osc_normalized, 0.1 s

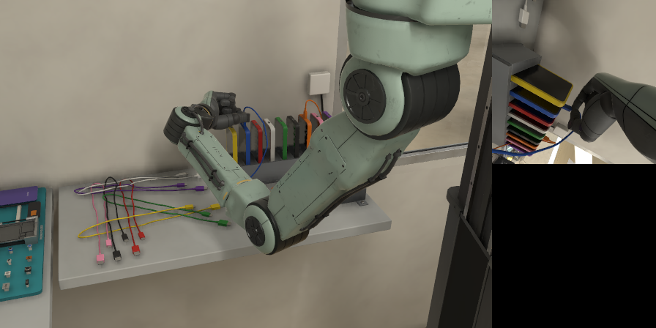R 254 -680 1037, -88 -43 -18, 44 -90 -2, 0, tips 21 50 129, 25 63 131, 8 54 76, -13 52 67. Camera 285 672 1612, -2 -88 -47, -100 2 -1

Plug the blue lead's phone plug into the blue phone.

[0.002, 0.000, 0.009, 0.000, 0.000, 0.000, 1.00, -0.009, -0.088, 0.041, -0.016, 0.087, 0.041, 0.000, 0.000, 0.023, 0.000, -0.008, 0.019]
